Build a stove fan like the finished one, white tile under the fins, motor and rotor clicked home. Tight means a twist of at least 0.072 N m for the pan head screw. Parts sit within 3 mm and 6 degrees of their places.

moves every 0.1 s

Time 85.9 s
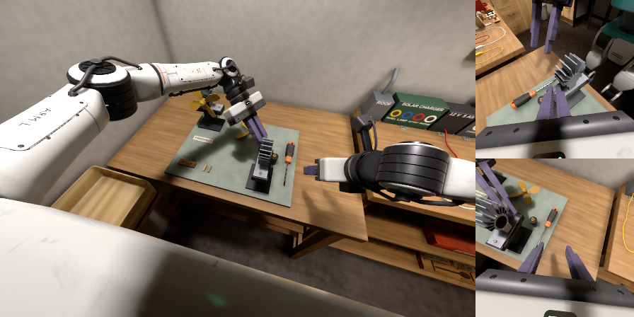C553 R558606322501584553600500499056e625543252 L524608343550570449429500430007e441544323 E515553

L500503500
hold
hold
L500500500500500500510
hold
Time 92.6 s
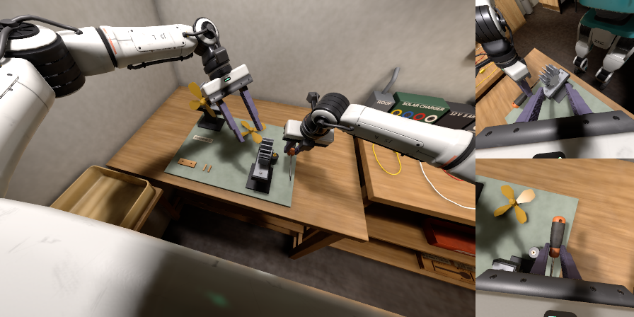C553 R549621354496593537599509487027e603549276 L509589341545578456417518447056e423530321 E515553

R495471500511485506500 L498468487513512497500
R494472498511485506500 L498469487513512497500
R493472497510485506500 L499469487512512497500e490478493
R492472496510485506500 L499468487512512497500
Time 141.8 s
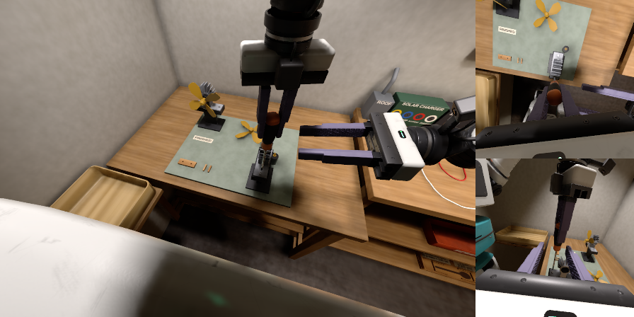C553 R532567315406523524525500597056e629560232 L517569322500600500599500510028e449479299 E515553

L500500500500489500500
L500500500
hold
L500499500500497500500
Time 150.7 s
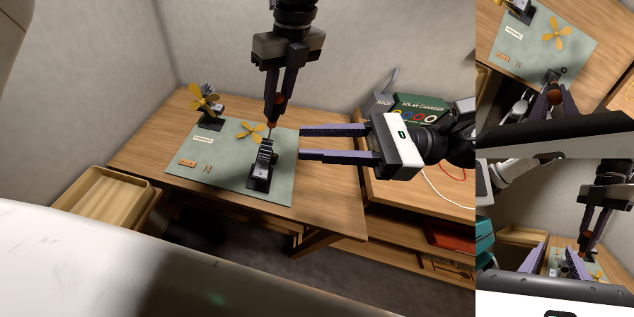C553 R532567315406523524525500597056e629560232 L523572344500600500589500546028e456495311 E515553

L500499501500444500500
L500500500500450500500
L500503500500476500500
L500506500500506500500
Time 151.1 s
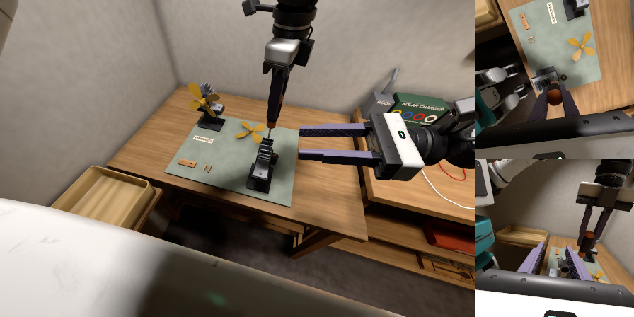C553 R532567315406523524525500597056e629560232 L523572344500600500543500590028e458493309 E515553

L499505500499532500500
L500503500500548500500e496508506
L500502500500555500500
L500502500500556500500
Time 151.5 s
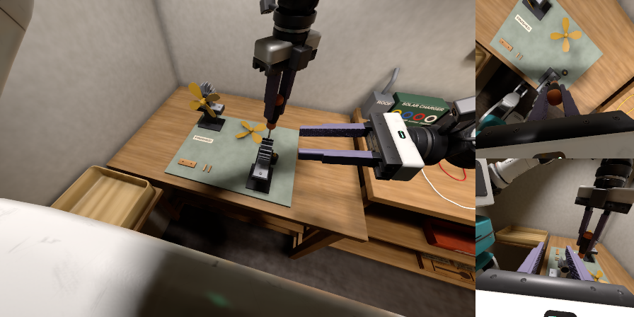C553 R532567315406523524525500597056e629560232 L523573344500600500588500548028e457496311 E515553

L499502500500556500500
L499502500500556500500
L499502500500556500500
L499502500500556500500e496508505
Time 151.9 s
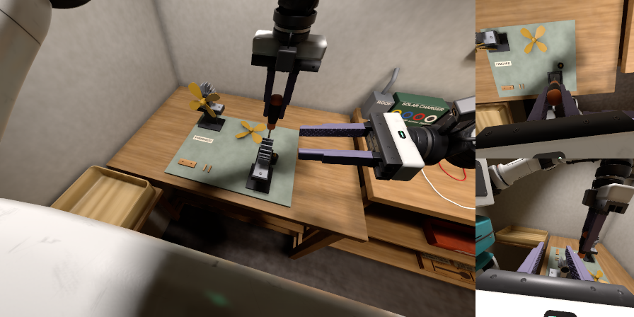C553 R532567315406523524525500597056e629560232 L523573344500600500594500467028e454500314 E515553

L499502500500556500500
L499502500500556500500
L499502501500557500500
L499502501500557500500
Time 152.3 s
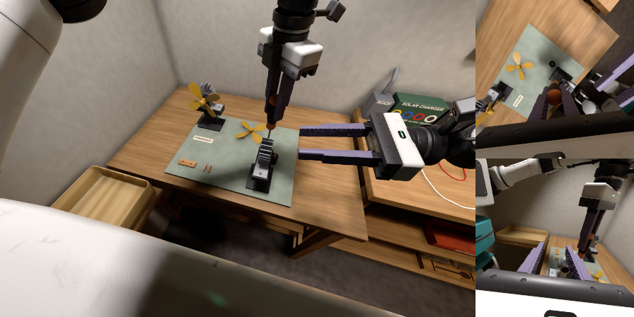C553 R532567315406523524525500597056e629560232 L523573344500600500538500408028e453504316 E515553

L499502501500556500500e498507503
L499502501500556500500
L500502501500556500500
L500502501500556500500
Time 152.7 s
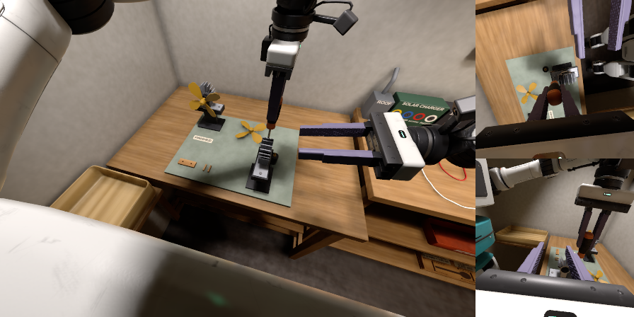C553 R532567315406523524525500597056e629560232 L523573344500600500457500410028e452507318 E515553

L500502501500556500500
L500502501501556500500
L500502501501556500500e499505502
L500502501500556500500
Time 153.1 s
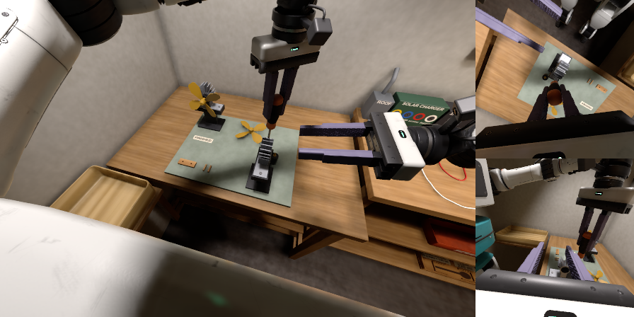C553 R532567315406523524525500597056e629560232 L523573344500600500404500471028e452510319 E515553

L500502501500556500500
L500502500501553500500
L500502500501533500500
L500502500500512500500
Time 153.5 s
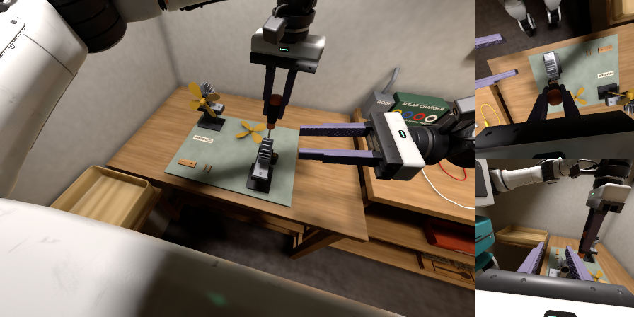C553 R532567315406523524525500597056e629560232 L523573344500600500408500539028e452513320 E515553

hold
hold
L500498500500492500500
L500495500500481500500
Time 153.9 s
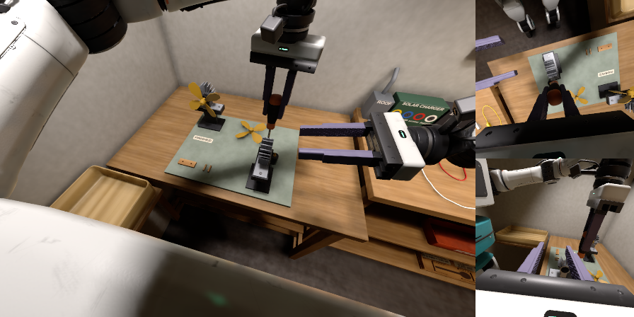C553 R532567315406523524525500597056e629560232 L523573344500600500407500536028e452513319 E515553

L500495500500466500500
L500498500500452500500e501490497
L500500500500446500500
L500499500500445500500
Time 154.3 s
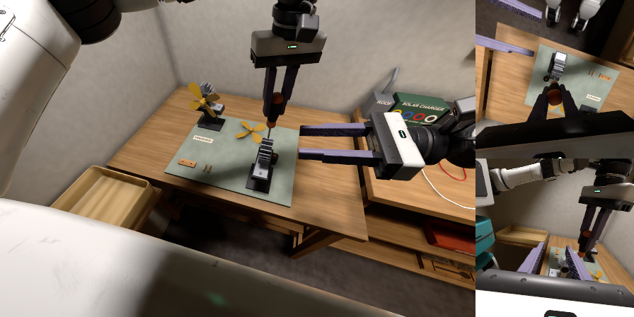C553 R532567315406523524525500597056e629560232 L523572344500600500402500483028e452509318 E515553

L500500499500445500500
L499500500500444500500
L499499499500444500500
L500499500500445500500
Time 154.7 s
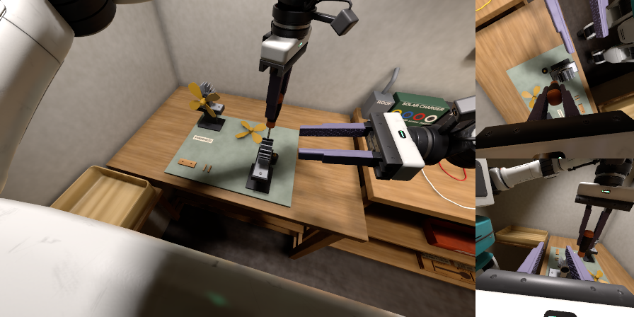C553 R532567315406523524525500597056e629560232 L522572344500600501456500410028e452507317 E515553

L501500500500445500500e502490495
L500500500500444500500
L500499499500444499500
L500499499500445500500
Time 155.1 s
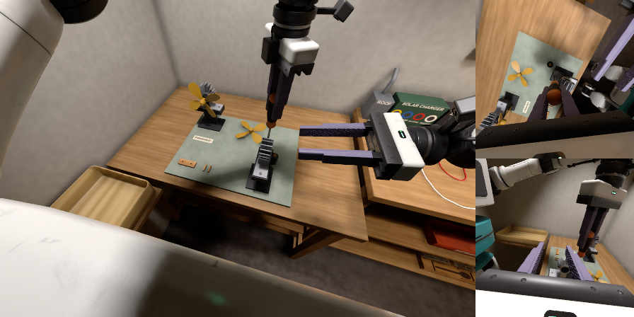C553 R532567315406523524525500597056e629560232 L523572344500600500537500407028e453503316 E515553

L500500500500445500500
L501500500500444500500
L501500500500444500500e504489494
L501500500500445500500
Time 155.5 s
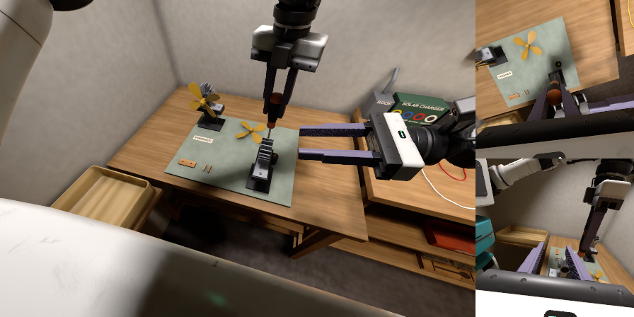C553 R532567315406523524525500597056e629560231 L523572344500600500594500465028e455500314 E515553

L500499500500445500500
L500500500500444500500
L500499500500444500500
L500500500500445500500
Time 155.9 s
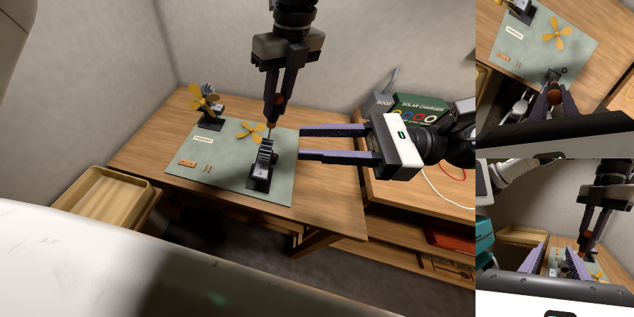C553 R532568315406523524525500597056e629560231 L523572344500600500589500546028e456496311 E515553

L500499501500445500500e507489491
L500500501500450500500
L500503500500476500500
L500506500500506500500
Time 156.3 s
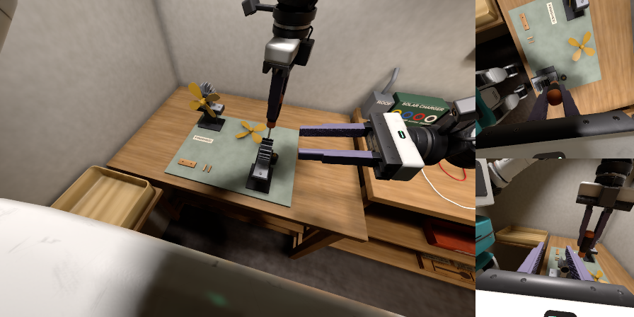C553 R532567315406523524525500597056e629560232 L523572344500600500544500590028e458492308 E515553

L500505500500532500500
L500503500500548500500
L500503500500555500500
L499502500500556500500
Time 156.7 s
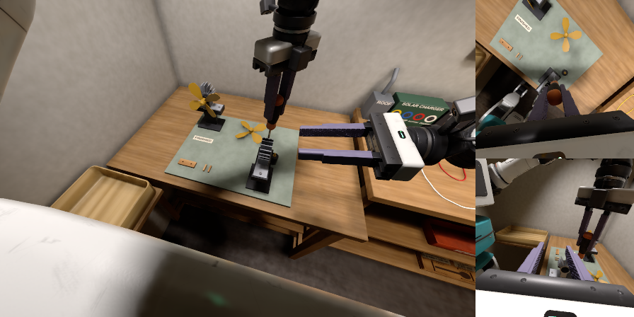C553 R532567315406523524525500597056e629560232 L523573344500600500588500548028e456496311 E515553

L499502500500556500500
L499502500500556500500e496508505
L499502500500556500500
L499502500500557500500
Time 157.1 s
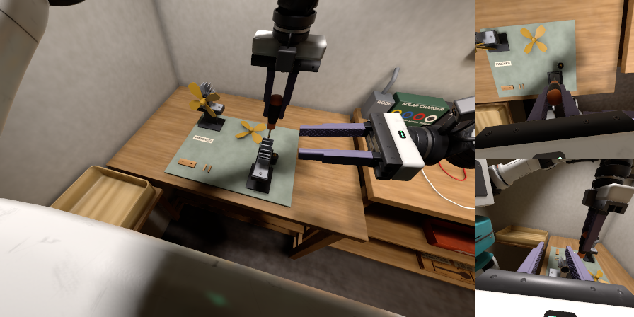C553 R532567315406523524525500597056e629560232 L523573344500600500594500467028e454500314 E515553

L499502500500557500500
L499502501500556500500
L499502501500556500500
L499502501500556500500e498507504
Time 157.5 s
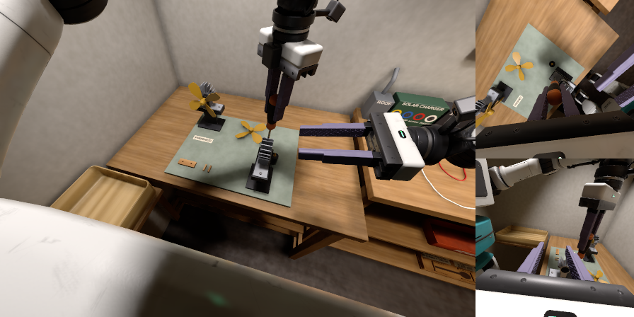C553 R532567315406523524525500597056e629560232 L523573344500600500539500408028e453504316 E515553

L499502501500556500500
L499502501500556500500
L500502501500556500500
L500502501500556500500
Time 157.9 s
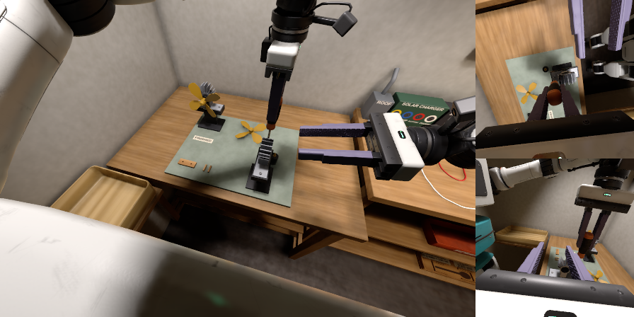C553 R532567315406523524525500597056e629560232 L523573344500600500458500409028e452508318 E515553

L500502501501556500500
L500502500501556500500
L500502501500556500500e500506502
L500502501500557500500
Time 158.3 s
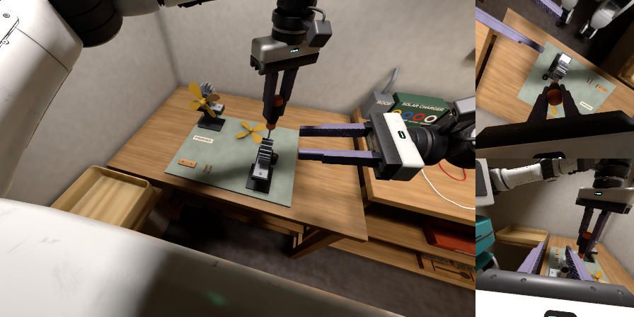C553 R532567315406523524525500597056e629560232 L523573344500600500404500471028e452511319 E515553

L500502501500557500500
L500502500500552500500
L500502500500533500500
hold
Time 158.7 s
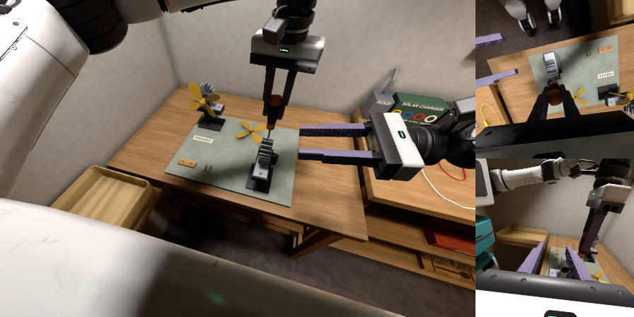C553 R532567315406523524525500597056e629560232 L523573344500600500408500539028e452513320 E515553

hold
hold
L500498500500492500500
L500495500500482500500
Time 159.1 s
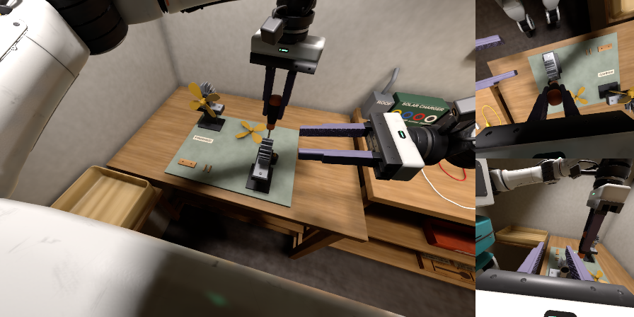C553 R532567315406523524525500597056e629560232 L523573344500600500408500539028e452513320 E515553

L500495500500466500500e501491497
L500498500500452500500
L500499500500446500500
L499500500500445500500
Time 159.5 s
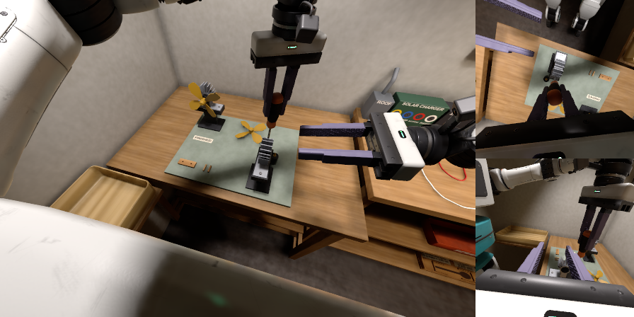C553 R532567315406523524525500597056e629560232 L523572344500600500404500473028e452510318 E515553

L500500499500445500500
L500500499500444500500
L500499500500444500500e501490496
L500499500500445500500
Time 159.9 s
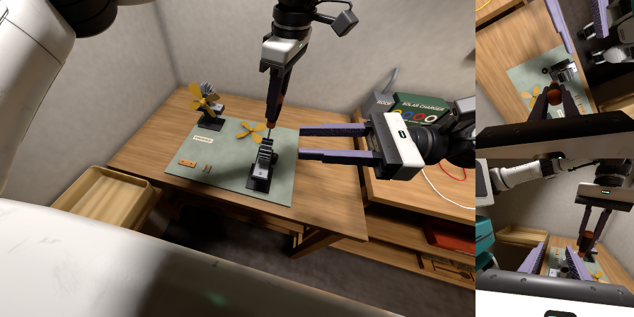C553 R532567315406523524525500597056e629560231 L523572344500600500456500410028e453507317 E515553

L500500500500445500500
L500500500500444500500
L500500500500444499500
L500499499500445499500e501489495
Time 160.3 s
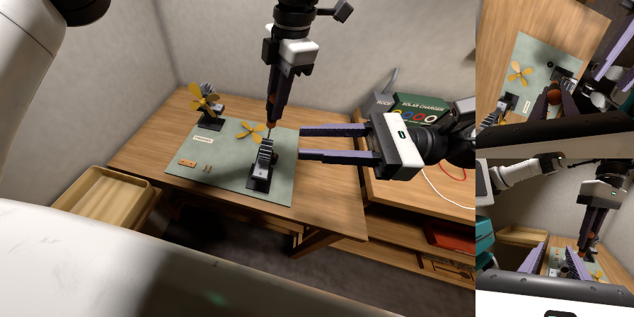C553 R532567315406523524525500597056e629560231 L523572344500600500537500407028e453504316 E515553

L500499499500445500500
L501500499500444500500
L501500500500444500500
L500500500499445500500
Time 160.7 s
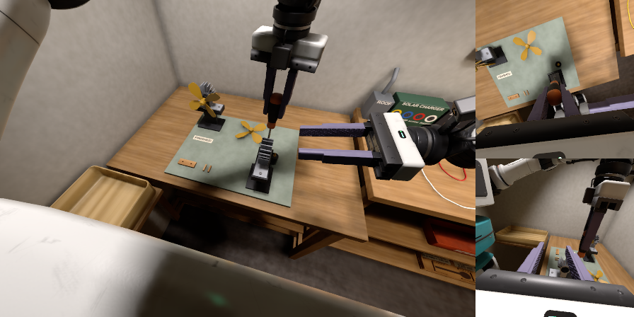C553 R532567315406523524525500597056e629560232 L523572344500600500594500465028e454500314 E515553

L500499501500445500500
L500500501500444500500
L500499500500444500500e506488492
L500500500500445500500
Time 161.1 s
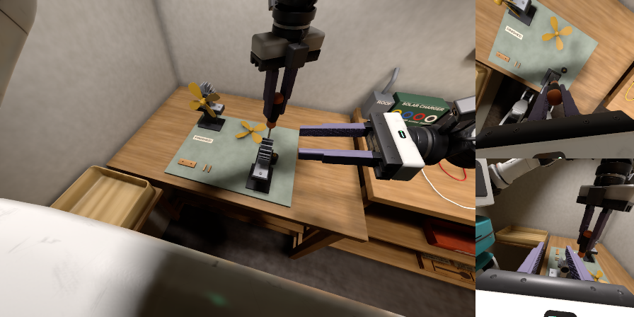C553 R532567315406523524525500597056e629560232 L523572344500600500589500546028e456496311 E515553

L500499500500445500500
L500500500499450500500
L500504500499476500500
L500506500500506500500
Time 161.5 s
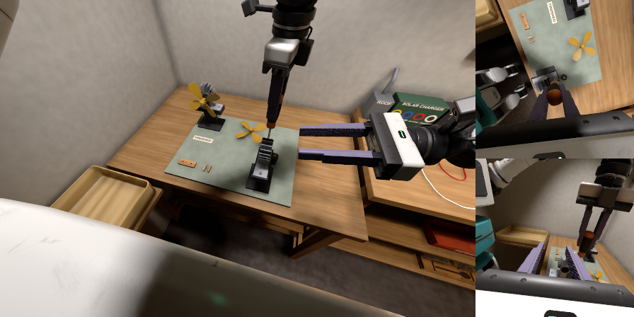C553 R532567315406523524525500597056e629560232 L523572344500600500544500590028e458493309 E515553

L500505500500532500500
L500502500500548500500
L500502500500555500500
L499502500500556500500e496508506
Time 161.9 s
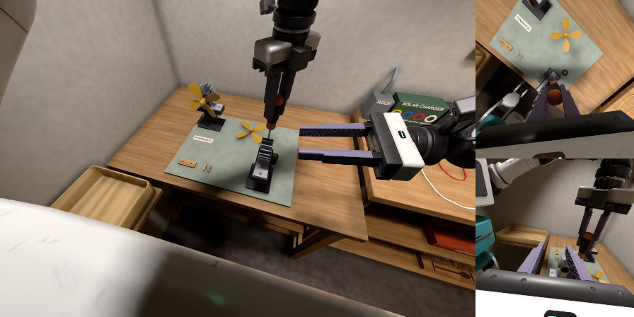C553 R532567315406523524525500597056e629560232 L523573344500600500582500557028e456497312 E515553

L499502500500556500500
L499502500500556500500
L499502500500556500500
L499502500500557500500
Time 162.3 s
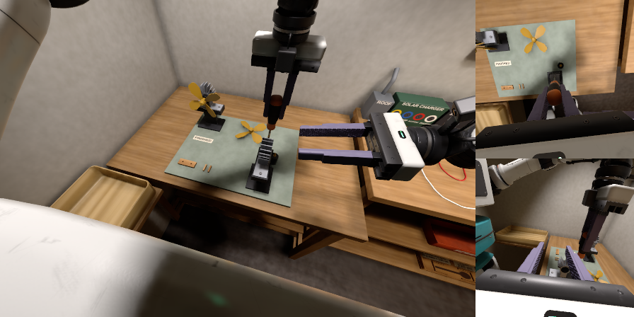C553 R532567315406523524525500597056e629560232 L523573344500600500597500477028e454500314 E515553

L499502500500557500500
L499502500500556500500
L499502501500556500500e497507504
L499502501500556500500
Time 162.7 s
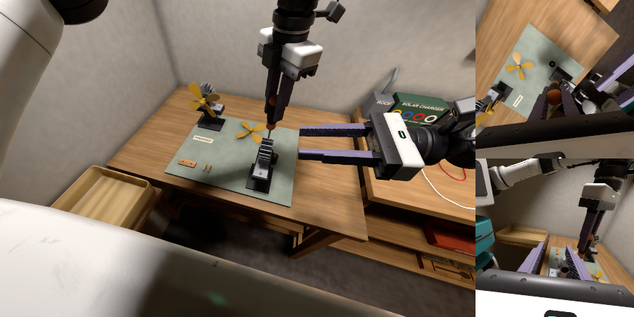C553 R532567315406523524525500597056e629560232 L523573344500600500539500408028e453504316 E515553

L499502501500556500500
L499502501500557500500
L500502501500557500500
L500502501500556500500
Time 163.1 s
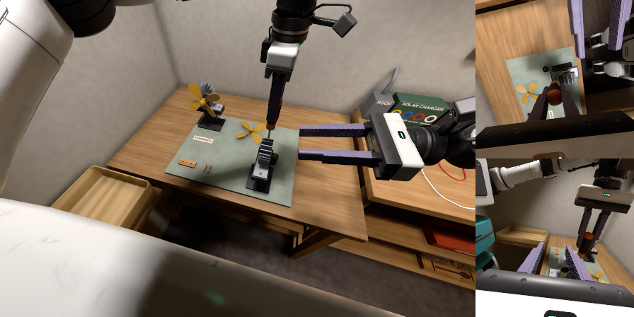C553 R532568315406523524525500597056e629560232 L523574344500600500457500410028e452508318 E515553

L500502501500556500500e500506502
L500502501500556500500
L500502501500556500500
L500502500500556500500
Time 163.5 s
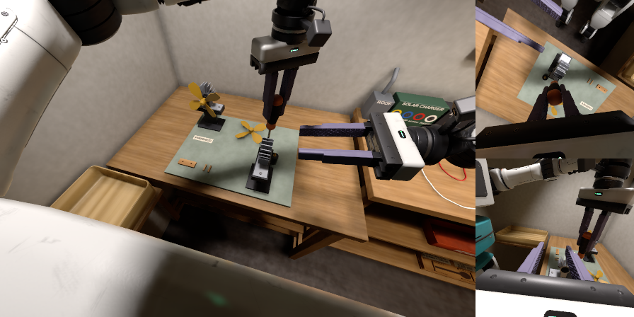C553 R532567315406523524525500597056e629560232 L523573344500600500404500471028e452511319 E515553

L500502500500556500500
L500502500500553500500
L500502500500534500500
hold
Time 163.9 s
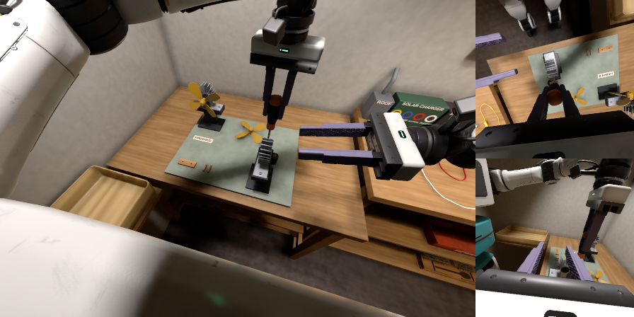C553 R532567315406523524525500597056e629560232 L523573344500600500408500539028e452513320 E515553

hold
hold
L500499500500492500500
L500495500500482500500
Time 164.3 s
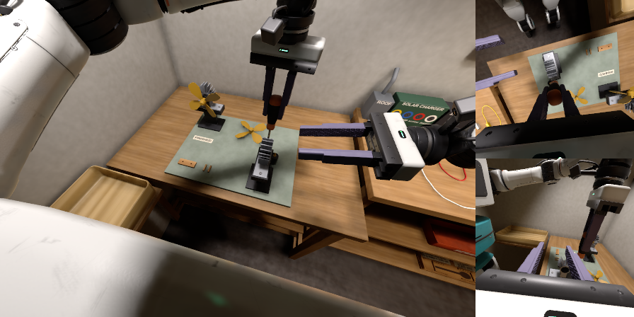C553 R532567315406523524525500597056e629560232 L523573344500600500407500536028e452513320 E515553

L500495500500466500500e501491497
L500497500500452500500e500490497
L499499500500446500500
L499500500500445500500
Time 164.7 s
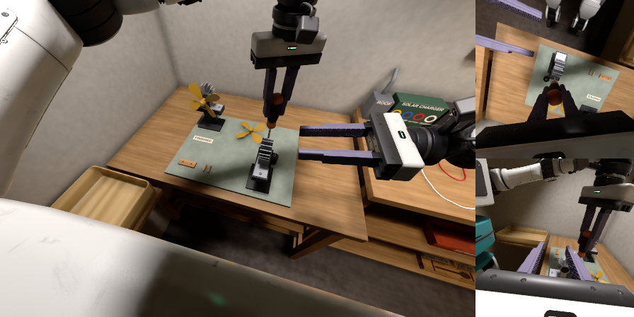C553 R532568315406523524525500597056e629560232 L523572344500600500404500473028e452510319 E515553

L500500500500445500500
L500500499500444500500
L500500499500444500500e501491496
L500499499500445499500
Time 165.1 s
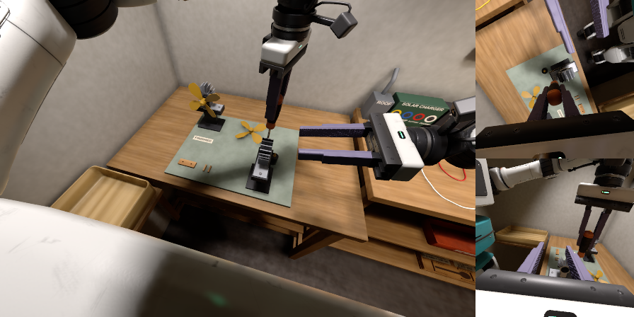C553 R532568315406523524525500597056e629560231 L523572344499600500456500410028e453507317 E515553

L500499500500445500500
L500500500500444500500
L500500500500444500500
L500500500500445500500e502490495
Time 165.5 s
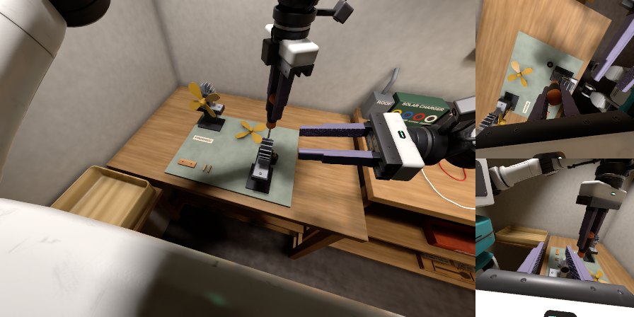C553 R532567315406523524525500597056e629560232 L523572344499600500537500407028e453504316 E515553

L500499500500445500500
L501499500500444500500
L501500500500444500500
L501500500500445500500
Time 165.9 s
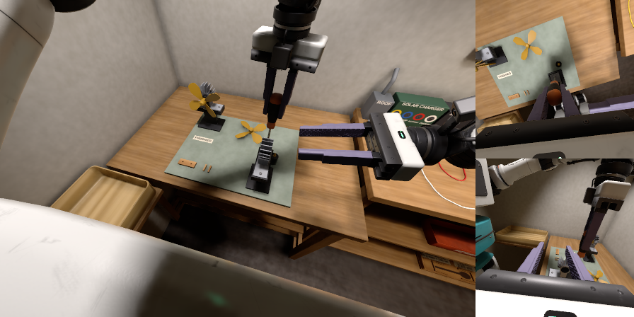C553 R532567315406523524525500597056e629560232 L523572344499600500594500465028e454500314 E515553

L500499500500445500500e503489493
L500499500500444500500
L500500500500444500500
L500500500500445500500
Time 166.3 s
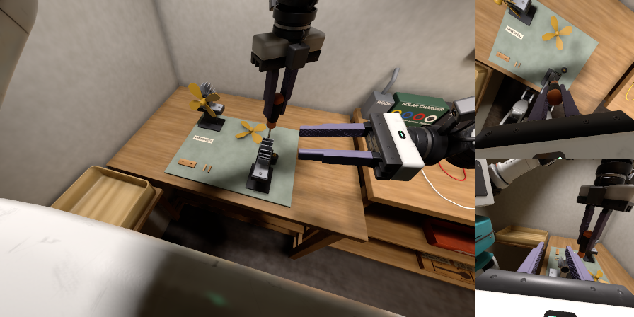C553 R532567315406523524525500597056e629560232 L523572344500600500589500546028e456496311 E515553

L500499500500445500500
L501500500500450500500
L500504500500476500500
L500507500500506500500e501502501
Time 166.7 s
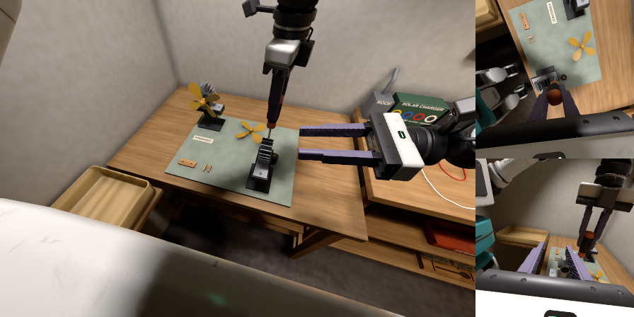C553 R532567315406523524525500597056e629560232 L523573344500600500544500590028e457493309 E515553

L499505500500532500500e499505504
L500503500500548500500
L500502500500555500500
L499502500500556500500
